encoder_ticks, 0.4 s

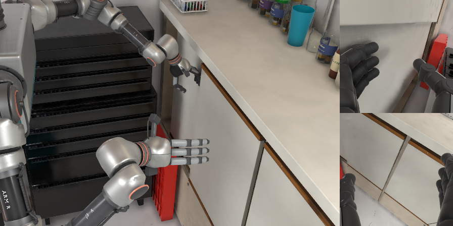R joints 5 31 23 128 -113 73 -132, 525 -295 1199, 80 48 -36, 60 -71 37, 126, tips 0 -75 145, 23 74 147, 0 74 147, -23 74 147. L joints 82 48 -115 84 57 -38 66, 746 409 953, 51 1 -86, -85 -14 -51, 53, tips 0 36 145, 23 -35 147, 0 -35 147, -23 -35 147. Torso joints 829. Base. Camera 273 -1145 1930, 20 79 -57, 98 -20 6
2100,2399,2308,3503,762,2878,548,126,0,-75,145,23,74,147,0,74,147,-23,74,147,2981,2595,743,2998,2693,1614,2803,53,0,36,145,23,-35,147,0,-35,147,-23,-35,147,829,0,0,2048

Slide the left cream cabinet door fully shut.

2105,2399,2301,3499,758,2879,549,126,0,-75,145,23,74,147,0,74,147,-23,74,147,2984,2574,739,2950,2737,1613,2752,53,0,35,145,23,-35,146,0,-35,147,-23,-35,147,829,0,0,2048
